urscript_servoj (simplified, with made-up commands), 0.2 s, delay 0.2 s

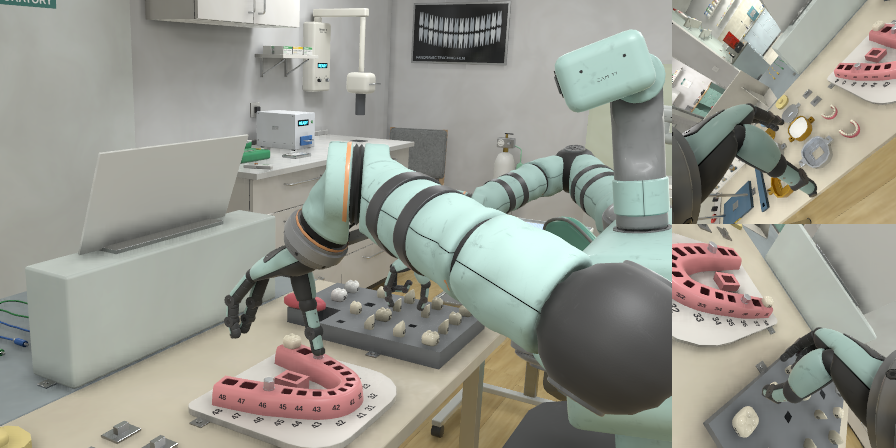R joints 90 82 -82 133 77 -68 86, 459 -191 117, 1 0 -100, 96 28 1, 26, tips 12 12 104, 13 66 105, 5 37 62. L joints 99 131 -68 137 124 -77 56, 348 371 267, 0 0 -100, -100 0 0, 81, tips 13 10 103, 18 -89 104, 3 -90 105. Torso joints 219. Base. Camera -63 947 556, 50 -84 -23, -86 -52 2
right: servoj([1.5752, 1.4389, -1.4254, 2.3188, 1.3507, -1.1813, 1.4990])
right: rq_move(171)
right: set_thumb([0.012, 0.012, 0.104])
right: set_index([0.013, 0.066, 0.105])
right: set_middle([0.005, 0.037, 0.062])
left: servoj([1.7313, 2.2849, -1.1852, 2.3967, 2.1565, -1.3491, 0.9845])
left: rq_move(0)
left: set_thumb([0.013, 0.010, 0.103])
left: set_index([0.018, -0.089, 0.104])
left: set_middle([0.003, -0.090, 0.105])
set_torso([0.219])
set_base([0.000, 0.000, 0.0000])

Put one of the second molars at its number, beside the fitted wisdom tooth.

right: servoj([1.5193, 1.5131, -1.4646, 2.4686, 1.2577, -1.3703, 1.8913])
left: servoj([1.7306, 2.2830, -1.1849, 2.3960, 2.1549, -1.3495, 0.9858])
set_base([0.000, 0.000, -0.0002])
